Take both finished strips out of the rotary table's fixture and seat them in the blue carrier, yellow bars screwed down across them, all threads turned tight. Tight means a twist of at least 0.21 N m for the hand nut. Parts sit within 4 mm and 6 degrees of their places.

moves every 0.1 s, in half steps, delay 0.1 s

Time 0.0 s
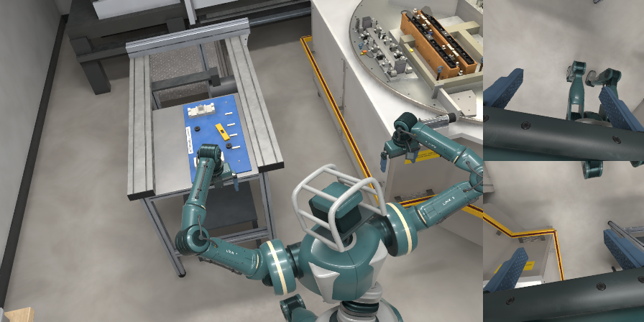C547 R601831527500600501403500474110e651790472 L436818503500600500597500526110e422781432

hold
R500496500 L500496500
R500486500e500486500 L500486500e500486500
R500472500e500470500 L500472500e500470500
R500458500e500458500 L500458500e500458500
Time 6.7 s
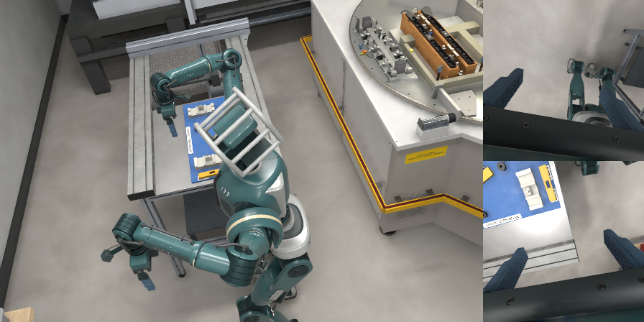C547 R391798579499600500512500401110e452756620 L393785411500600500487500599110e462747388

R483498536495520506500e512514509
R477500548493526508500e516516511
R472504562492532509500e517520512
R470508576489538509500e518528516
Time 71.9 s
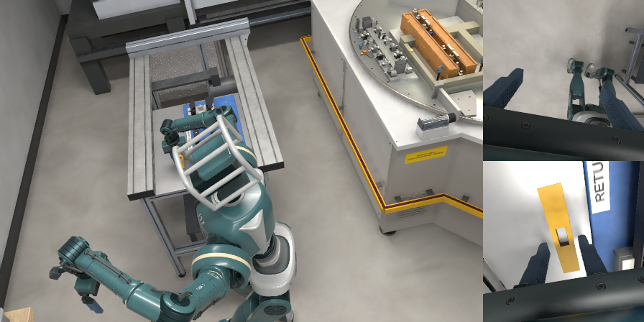C547 R369890619500600499599500516042e439814603 L360785397500600500508500600110e423747360

hold
hold
hold
R500500500500500500476
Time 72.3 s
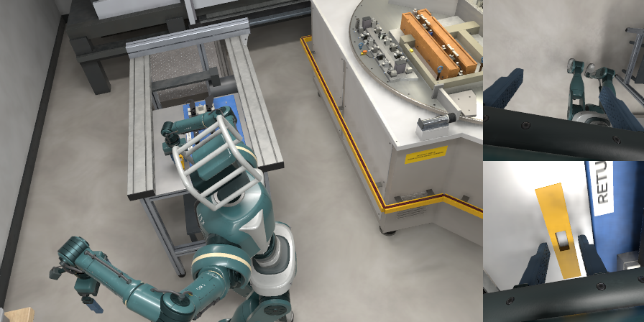C547 R369892618500600501599500516042e439814602 L360785397500600500508500600110e423747360

hold
hold
hold
hold
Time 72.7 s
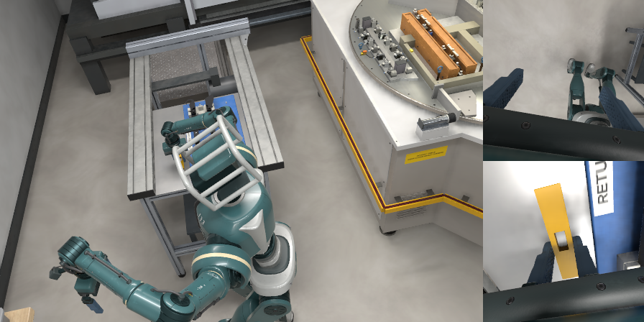C547 R369892619500600501599500516027e439814602 L360785397500600500508500600110e423747360

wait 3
R500488500
R500474500
R503452500498498501500
R510440497498490501500
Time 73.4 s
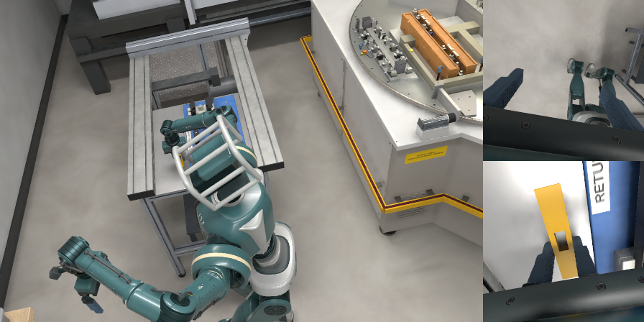C547 R369889618500600500599500516027e440813603 L360785397500600500508500600110e423747360

R529440495500468500500
R548448490500444500500
R570458486497422500500
R583466483497406500500
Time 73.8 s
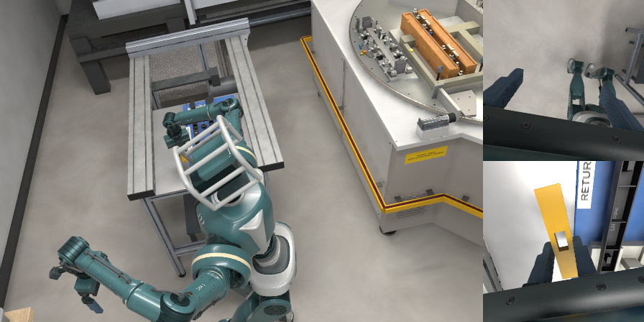C547 R377877617499600501590500544027e447805604 L360785397500600500508500600110e423747360

R589468481497398500500e577428491
R589468481497398500500e581434483
R588470483497400500500
R583476483497404500500
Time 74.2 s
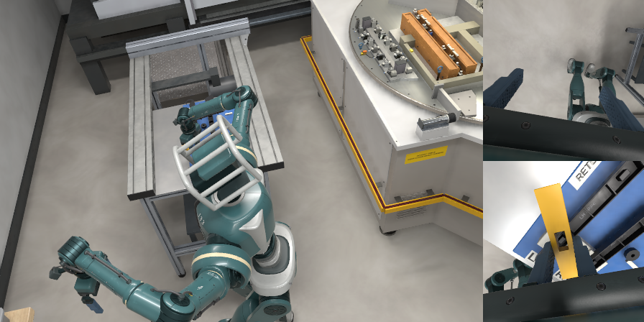C547 R396870613499600500537500593027e464791603 L360785397500600500508500600110e423746360

R569488487498422501500
R550502489498444501500
R526512495499468498500
R509514498
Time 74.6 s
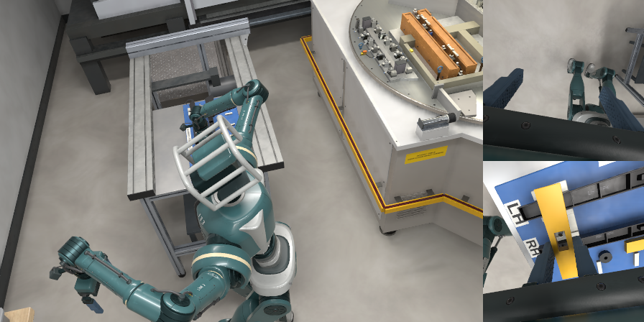C547 R409869611499600500487500599027e475781598 L361785397500600500508500600110e423747360

hold
hold
hold
R500508500501500502500
R500516500
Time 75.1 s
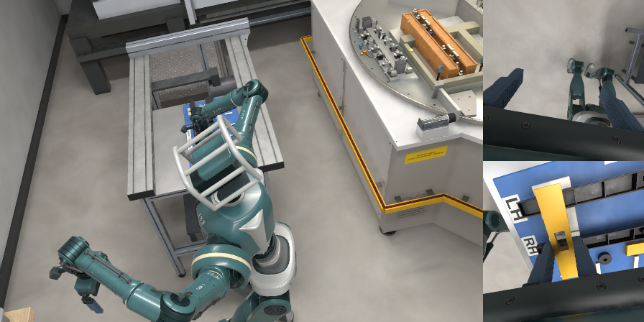C547 R409870611500600499485501599027e475781598 L360785397500600500508500600110e423747360

R502526499
R502532499501498502500
R502532499503498500500
R500526500503500500500
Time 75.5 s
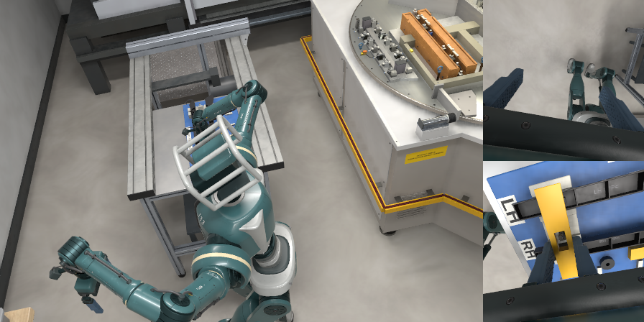C547 R409875610499600500484500599027e474782598 L360785397500600500508500600110e423747360

R500520500
R501518502
R500514503
R498508501
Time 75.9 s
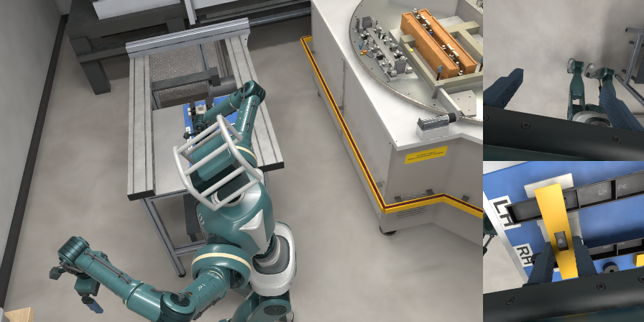C547 R409880610499600501484499599027e472783599 L360785397500600500508500600110e423747360

hold
R500506503
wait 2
R500506503500500500515
hold
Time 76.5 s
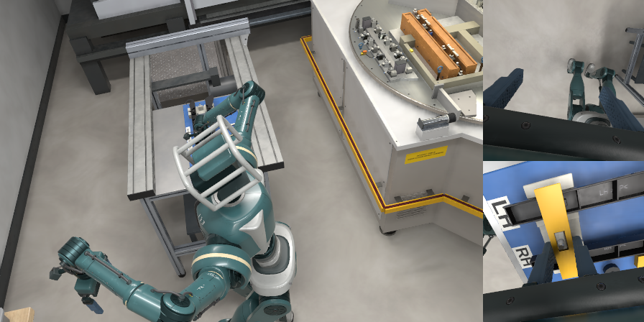C547 R409880610499600501484499599027e471783599 L361785396500600500508500600110e423747359

hold
R500500500
R500490497
R500480497
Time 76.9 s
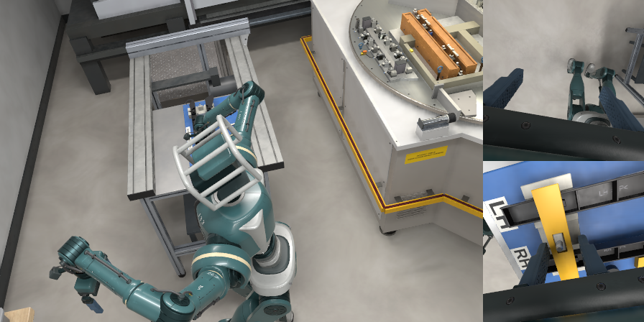C547 R409881611499600501484499599042e471784600 L360785397500600500508500600110e423747360

R505468504
R511456511500502500500e526484488
R528458529498508501500e535484483
R550476552498512501500
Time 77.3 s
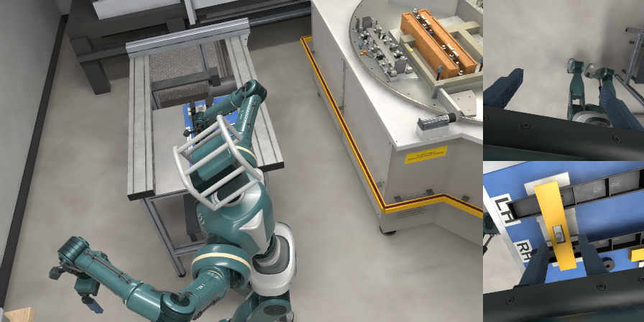C547 R411875611499600502485498599042e474781598 L360785397500600500508500600110e423747360

R568494571499516498500
R574504579499518498500
R565508571499516498500
R549506553499512498500
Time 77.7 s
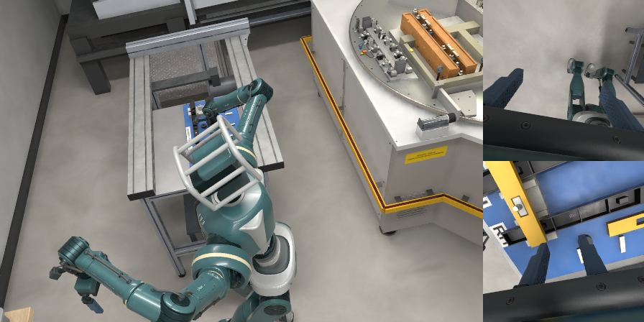C547 R423872625499600501495499600042e480778595 L360785397500600500508500600110e423747360

R527502532
R510500513500502500500
hold
hold
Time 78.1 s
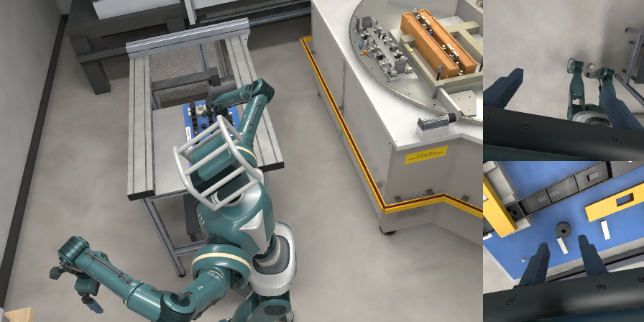C547 R430873633500600500501500600042e481778595 L360785397500600500508500600110e423747360

hold
R500516500
R502534499502502499500
R500552500
R501560502
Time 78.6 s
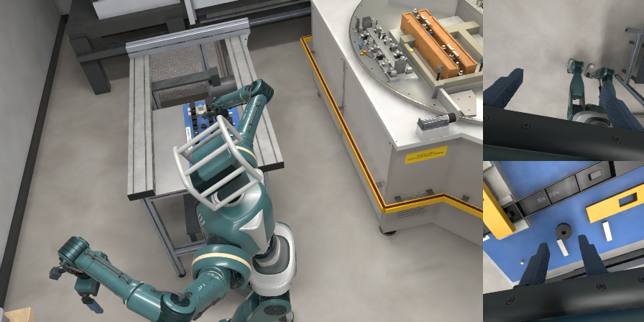C547 R430876633500600500502500600042e480779595 L360785397500600500508500600110e423747360

R501554502
R500540500
R500526500
R500516500
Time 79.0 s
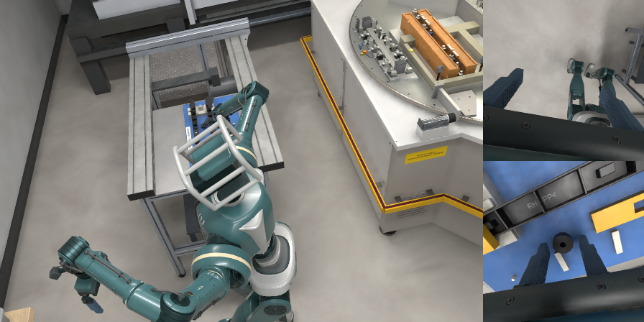C547 R430887633500600500502500600042e475783598 L360785397500600500508500600110e423747360

hold
R500502500
R500500500500500500476
hold
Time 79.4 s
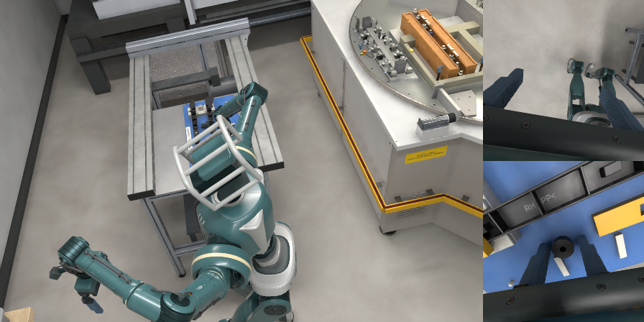C547 R430890633500600500502500600042e474784599 L360785397500600500508500600110e423747360

hold
hold
hold
hold
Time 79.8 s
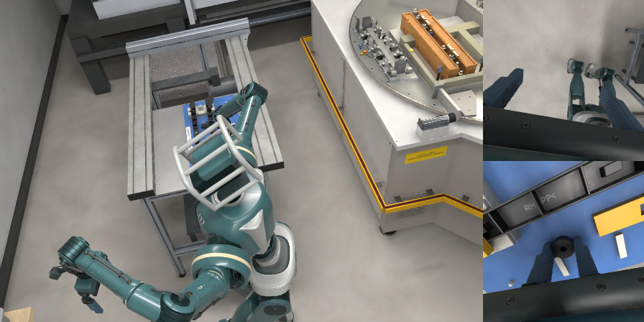C547 R430890633500600500502500600029e474784599 L360785397500600500508500600110e423747360

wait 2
R500488500e512500496
R499474498500498500500
R496460495500486500500
R490454490500468500500
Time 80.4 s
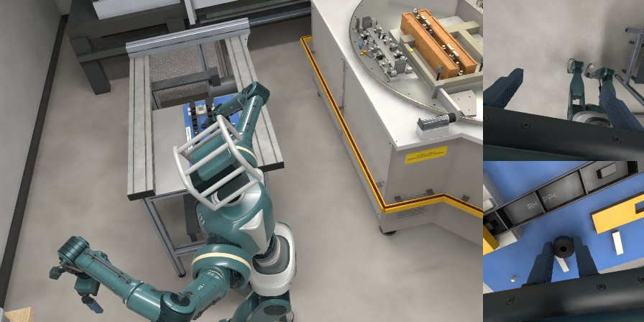C547 R430886633500600501500499600029e476784598 L360785397500600500508500600110e423747360

R482460484499440498500
R475472474497416500500
R471480472497402500500
R469482471498396501500e503506500
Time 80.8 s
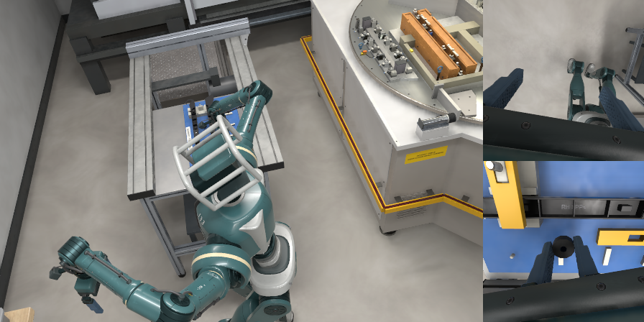C547 R426878629500600500453500589029e479781596 L360785397500600500508500600110e423747360

R468484469498394501500e506512501
R468484469499394498500
R467484470499394498500
R468484472497394500500
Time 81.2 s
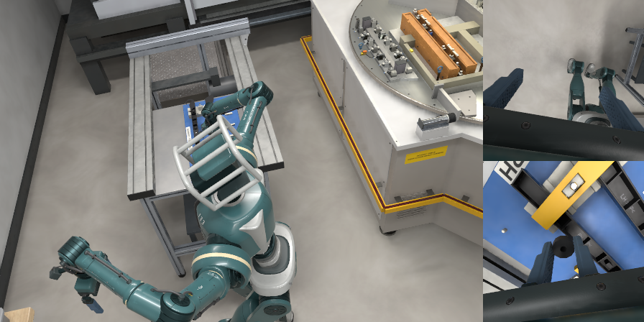C547 R419875622500600501405500530029e480783596 L361785397500600500508500600110e423747360

R469482471497394500500
R468482469498394501500
R467484470498394501500e492514506
R468484472497396500500e491516507
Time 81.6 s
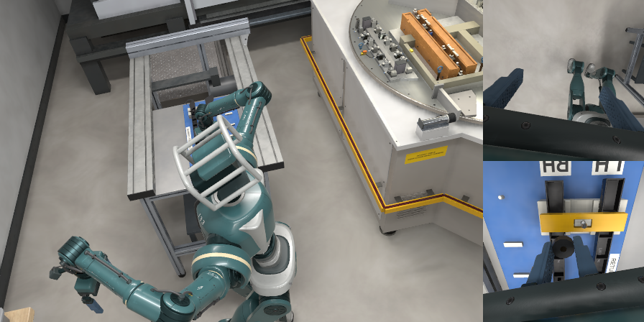C547 R412871616500600500411500455029e478783597 L360785397500600500508500600110e423747360

R471486472500404500500e492514506
R476492476500416500500
R482498484500442500500
R491504492500470500500
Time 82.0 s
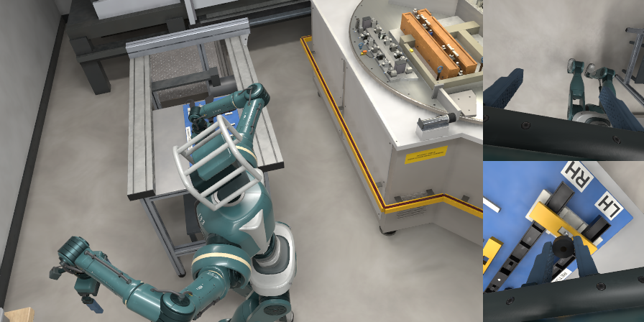C547 R407868610500600501457501410029e476786599 L360785397500600500508500600110e423746360

R498504497500488500500
hold
hold
R501504502
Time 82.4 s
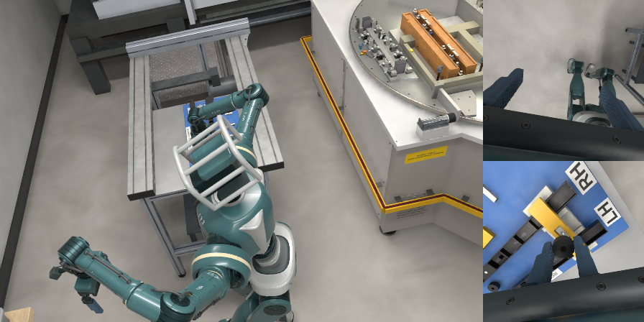C547 R406869610500600501465501406029e475787599 L360785397500600500508500600110e423746360

R503508500
R503514500
R503516500
R503518500
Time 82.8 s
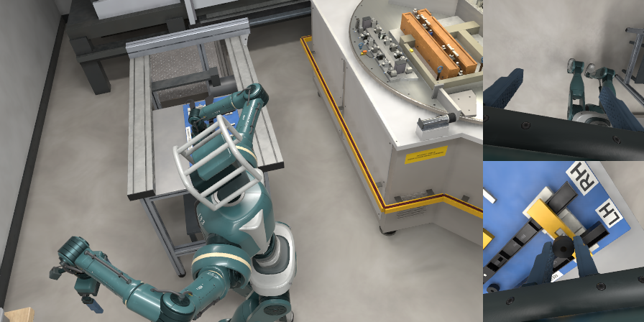C547 R407871610500600501465501406029e475787599 L360785397500600500508500600110e423746360

R503516500
R501512502
R500506500
R500504500
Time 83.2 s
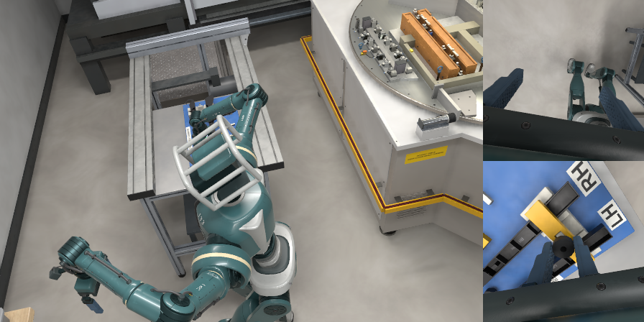C547 R407874610500600501465500406029e474787599 L360785397500600500508500600110e423746359

hold
hold
R500506500
R500512500500508500500
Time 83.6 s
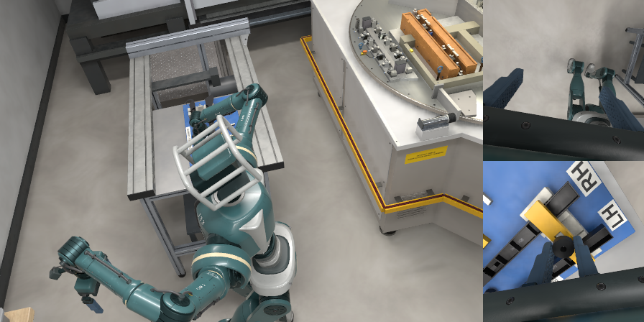C547 R407874610500600501465501406029e474787599 L360785397500600500508500600110e423746360

R498510501500544500500
R500504500502586499500
R500502500502612499500
R500502500503620500500e500504500
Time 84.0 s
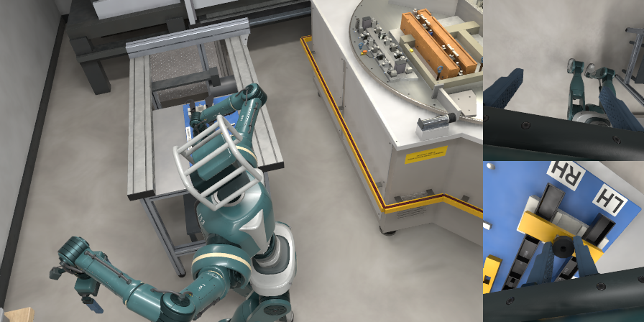C547 R407876610500600500430500429029e473787600 L361785397500600500508500600110e423746360

R500502500503622500500
R500502500502624499500
R500502500502624499500
R500502500502624499500e498502501
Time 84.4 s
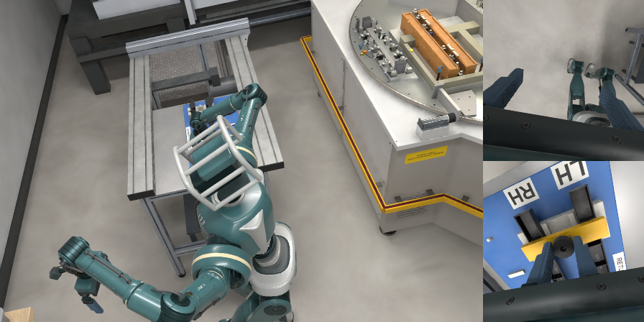C547 R407876610500600500401500510029e473787600 L361785397500600500508500600110e423747360

R498502501502622499500
R498502501503622500500
R498502501504624499500
R498502501503624500500e500502500
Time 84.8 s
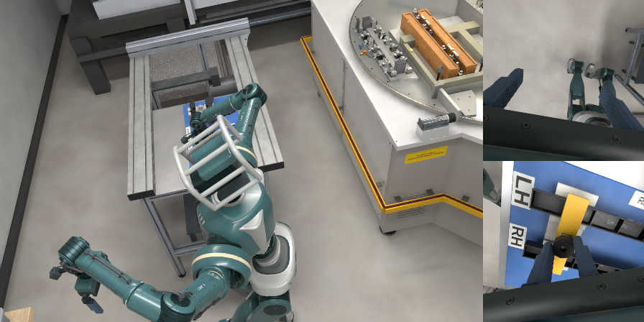C547 R407876610500600500446500584029e473787600 L361785397500600500508500600110e423746359

R498502501503622500500
R498502501503622500500
R498502501503624500500
R498502501503624500500e500502500
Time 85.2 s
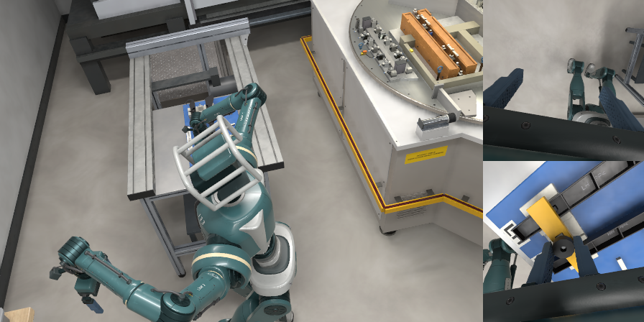C547 R407876610500600499532500595029e473786600 L361785397500600500508500600110e423747360

R498502501504624499500
R498502501504624499500
R498502501504622499500
R498502501504622499500e498502501
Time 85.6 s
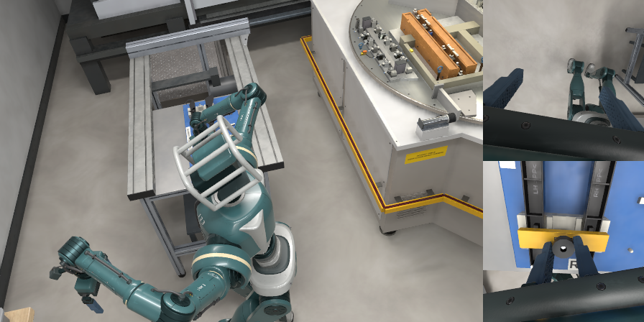C547 R407876610500600500594500534029e473786600 L361785397500600500508500600110e423747360

R500502503504624499500
R498502501502624499500
R498502501502624499500
R498502501503622500500e503504500
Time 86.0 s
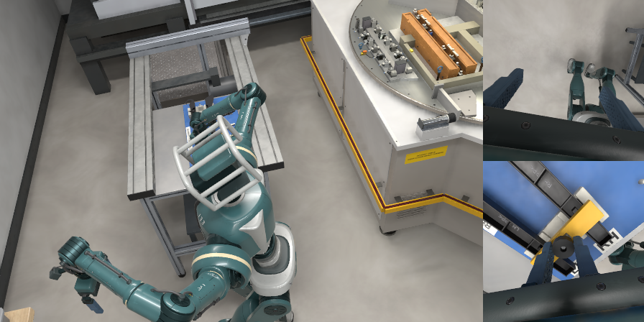C547 R407876610500600500585500447029e472786600 L361785397500600500508500600110e423747360

R500502503503618500500
R500502503503598500510
R500500503500522500508
R498500501500440500500
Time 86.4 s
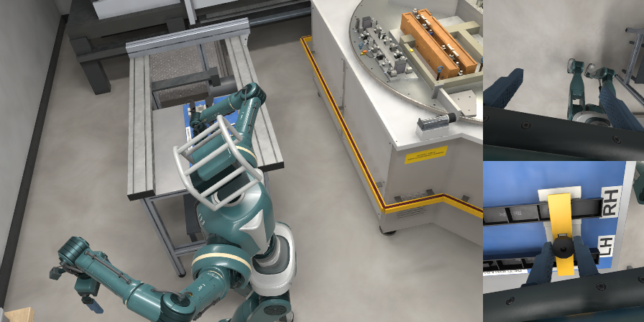C547 R407876610500600500527500404034e472786600 L360785397500600500508500600110e423747360

R500500500500392500500
R502500499500380500500e504502499
R500500500497376500500
R500500500497376500500
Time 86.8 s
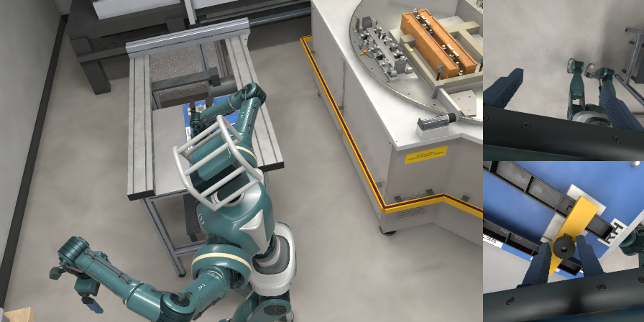C547 R407876610500600501586500449037e472786600 L360785397500600500508500600110e423747360

R500500500497376500500
R500500500500378500500e503506500
R500500500500378500500
R500500500497376500500
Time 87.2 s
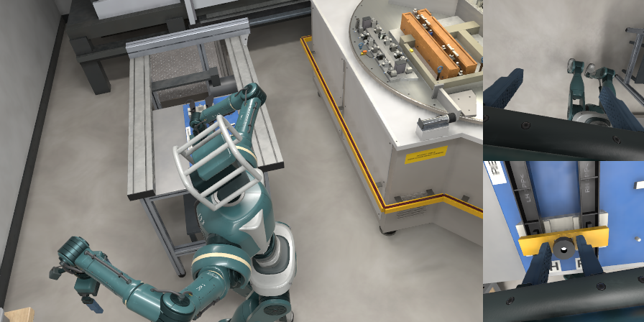C547 R407876610500600501593500536037e473786600 L360785397500600500508500600110e423746360

R500500500497376500500
R500500500497376500500
R500500500498376501500e504504499
R500500500498378501500
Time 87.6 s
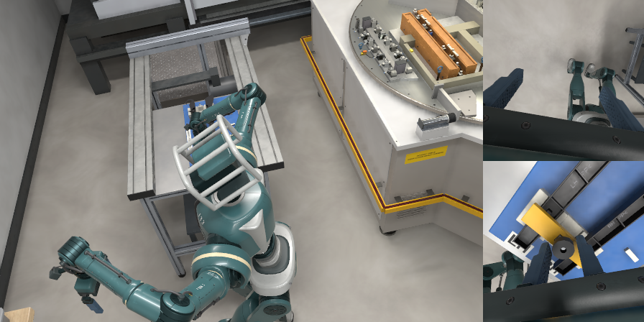C547 R407876610500600500530500596037e472786600 L360785397500600500508500600110e423746359

R500498500499378498500
R500498500499376498500
R500500500497376500500
R500500500497378500500e503506500
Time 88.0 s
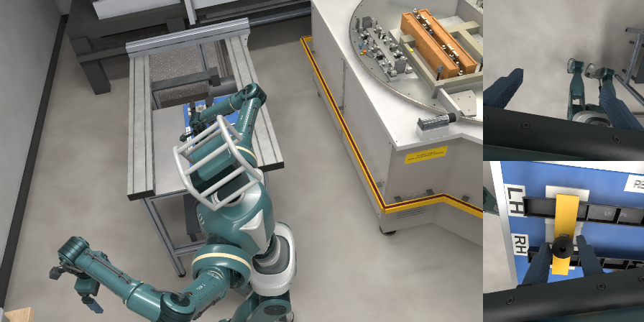C547 R407876610500600500444500583037e473787600 L360785397500600500508500600110e423747360

R500500500498378501500
R500500500498376501500
R502500499499376498500
R500500500499378498500
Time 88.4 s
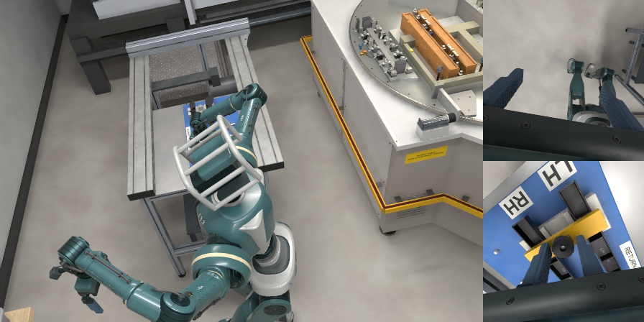C547 R407876610500600500400500508037e473787600 L360785397500600500508500600110e423747360

R500500500497376500500e503506500
R498500501497378500500
R500500500497382500500
R500500500499400498483
